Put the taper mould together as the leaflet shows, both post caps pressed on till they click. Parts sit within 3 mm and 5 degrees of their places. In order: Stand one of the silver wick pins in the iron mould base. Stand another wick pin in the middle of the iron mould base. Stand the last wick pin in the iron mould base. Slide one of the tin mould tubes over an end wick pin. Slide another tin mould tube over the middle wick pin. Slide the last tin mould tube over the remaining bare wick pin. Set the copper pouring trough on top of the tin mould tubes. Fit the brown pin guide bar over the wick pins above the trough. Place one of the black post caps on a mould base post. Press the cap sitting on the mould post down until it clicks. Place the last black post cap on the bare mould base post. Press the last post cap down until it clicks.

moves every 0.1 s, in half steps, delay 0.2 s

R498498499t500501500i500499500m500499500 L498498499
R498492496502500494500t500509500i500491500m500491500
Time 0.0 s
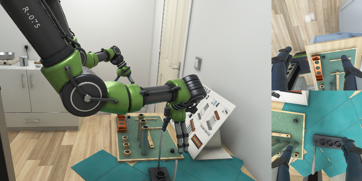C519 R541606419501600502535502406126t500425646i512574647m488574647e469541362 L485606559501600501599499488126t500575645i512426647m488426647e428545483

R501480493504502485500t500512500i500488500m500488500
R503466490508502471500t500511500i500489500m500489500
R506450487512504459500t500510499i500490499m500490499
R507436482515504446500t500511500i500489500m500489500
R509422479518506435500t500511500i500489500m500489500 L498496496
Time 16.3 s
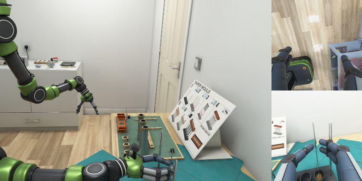C519 R532612385600500499499500400015t500483646i512515647m488515647e390607373 L419665590501600501599499488126t500575645i512426647m488426647e362604515

R490498497
R474498497
R453498504500498500500
R432500515
R422500537500494500500
R421502567500490500500
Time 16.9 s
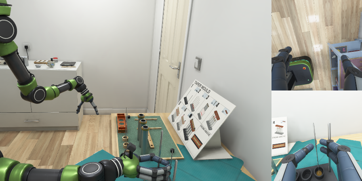C519 R527612386600500500500500400015t500483646i512516647m488515647e385609373 L419665590501600501599499488126t500575645i512426647m488426647e362604515

R424502593500486500500
R427502608500484500500
R429502615498482499500
R428502616500482497500
R428502616501480498500
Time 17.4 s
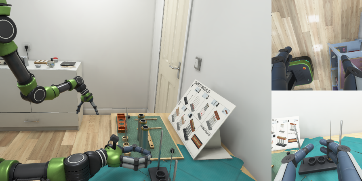C519 R511612406600501509509500400015t500483646i512516647m488515647e372611375 L419665590501600501599499488126t500575645i512426647m488426647e362604515

R428502616501480498500
R429502618500480500500
R429504618500482500500
R431504616500482500500
R430504613500482500500
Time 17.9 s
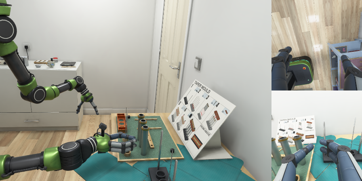C519 R499613427598500520520500402015t500483646i512516647m488515647e365611375 L419665590501600501599499488126t500575645i512426647m488426647e362604515

R435502604500482500500
R442500595500484500500
R453500578500486500500
R463500560
R473500540500492500500
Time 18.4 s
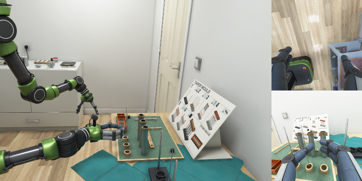C519 R487614448595501530530500405015t500483646i512516647m488515647e363611374 L419665590501600501599499488126t500575645i512426647m488426647e362604515

hold
hold
hold
hold
R498498499
hold
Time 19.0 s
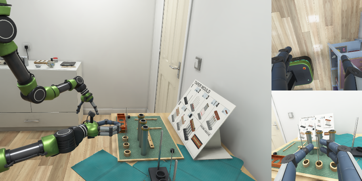C519 R484614453594501533533500406015t500483646i512516647m488515647e363611374 L419665590501600501599499488126t500575645i512426647m488426647e362604515

R504498501
R518498507501500498500
R531498509
R541498512500500497500
R541498512
R537498511
R527498508
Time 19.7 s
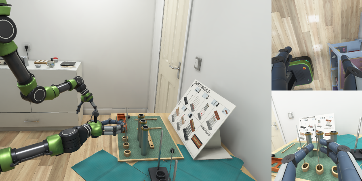C519 R490614456594499533533499406015t500483646i512516647m488515647e368611377 L419665590501600501599499488126t500575645i512426647m488426647e362604515

R515498504
hold
hold
hold
Rt500505500i500495500m500495500
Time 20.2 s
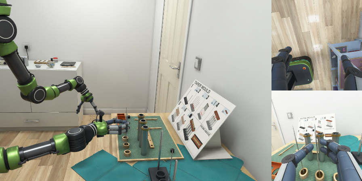C519 R494614457594499534534499406015t500483646i512516647m488515647e372611379 L419665590501600501599499488126t500575645i512426647m488426647e362604515

Rt500506500i500494500m500494500
Rt500506500i500494500
Rt500506500i500494500m500494500
Rt500506500i500494500m500494500
Rt500502499i500498499m500498499
Rt500504498i500497498m500497498
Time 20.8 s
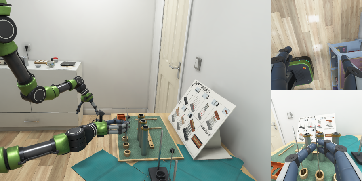C519 R494614457594499534534499406001t500491646i512509648m488509647e372611379 L419665590501600501599499488126t500575645i512426647m488426647e362604515

hold
Rt500505498i500495499m500496499
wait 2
R500482497
R499464494
R506448479500502500500
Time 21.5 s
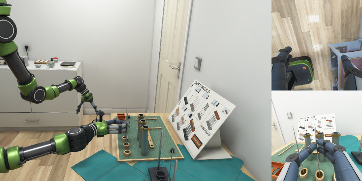C519 R494614457594499534534499406000t500491646i512508648m488508647e372611379 L419665590501600501599499488126t500575645i512426647m488426647e362604515

R515446456500506500500
R527460427502508501500
R537476402502510501500
R544490384502512501500
R546494378501512498500
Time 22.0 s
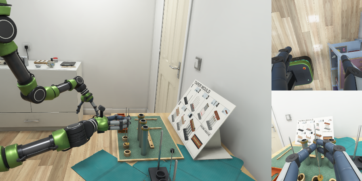C519 R496606450595500531531499405000t500491646i512508648m488508647e371611378 L419665590501600501599499488126t500575645i512426647m488426647e362604515

R547498376501512498500
R547498376500512500500
R548498375500514500500
R547498374500514500500
R547498374502514501500
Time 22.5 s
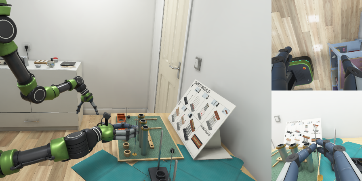C519 R506605426597500524524500403000t500491646i512508648m488508647e372611376 L419665590501600501599499488126t500575645i512426647m488426647e362604515

R547498376502514501500
R554502387502512501500
R563504402500510500500
R572506432500508500500
R578510460
